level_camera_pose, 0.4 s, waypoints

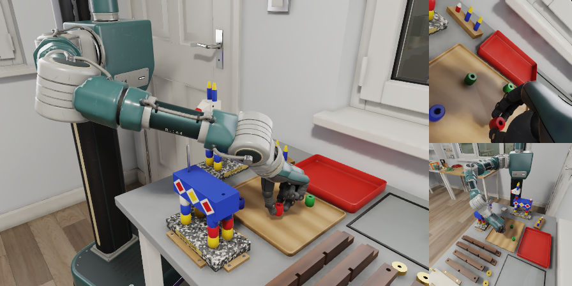R 132 413 579, 1 100 1, 77 -1 63, 14, tips 15 31 124, 23 60 125, 6 61 125, -10 41 57, -22 41 52. Camera 457, 0 41 91, 100 1 0
R533603395501600501577499563014t500500500i500500500m500500500r500500500l500500500

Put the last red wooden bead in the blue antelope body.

R517583394501600500577499564000t501510497i499496499m500495498r500501499l500501499
